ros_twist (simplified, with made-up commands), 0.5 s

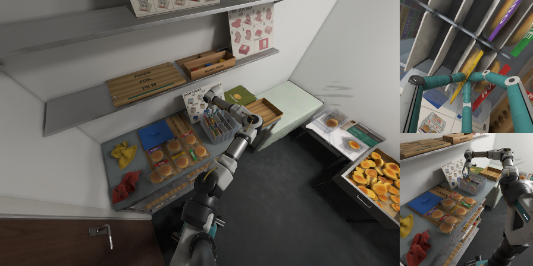R 210 -833 141, 6 -6 -100, 67 74 0, 3, tips 0 -9 199, 7 4 198, -6 4 199. Base. Head -68 56. Camera 15 -80 1053, 21 -51 -84, -93 -37 0

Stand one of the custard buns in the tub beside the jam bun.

twist: {linear: {x: 0.000, y: 0.000, z: 0.007}, angular: {x: 0.00, y: 0.00, z: 0.04}}
gripper: {position: 0.000}
thumb: {thumb_x: 0.000, thumb_y: 0.000, thumb_z: 0.000}
index: {index_x: 0.000, index_y: 0.000, index_z: 0.000}
middle: {middle_x: 0.000, middle_y: 0.000, middle_z: 0.000}
cmd_vel: {linear: {x: 0.000, y: 0.000}, angular: {z: 0.000}}
head: {pan: 0.00, tilt: 0.00}
